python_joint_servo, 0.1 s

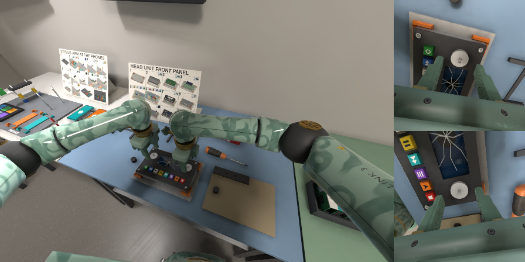R joints 81 -2 -93 79 108 -102 38, 429 75 83, -1 0 -100, 97 -25 -1, 52. L joints 64 45 -68 101 104 -113 -15, 468 230 83, 0 0 -100, 97 -25 0, 52. Torso joints 351. Base. Camera 142 8 568, 69 7 -72, 10 -100 0
right.servo_j([1.415, -0.029, -1.628, 1.371, 1.878, -1.778, 0.657])
right.gripper.move(0.052)
left.servo_j([1.118, 0.777, -1.193, 1.771, 1.823, -1.965, -0.268])
left.gripper.move(0.052)
torso.move(0.351)
base.move(0.000, 0.000, 0.000)

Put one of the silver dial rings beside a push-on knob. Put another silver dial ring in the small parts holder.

right.servo_j([1.381, -0.035, -1.638, 1.348, 1.837, -1.753, 0.634])
left.servo_j([1.083, 0.765, -1.191, 1.745, 1.773, -1.930, -0.302])
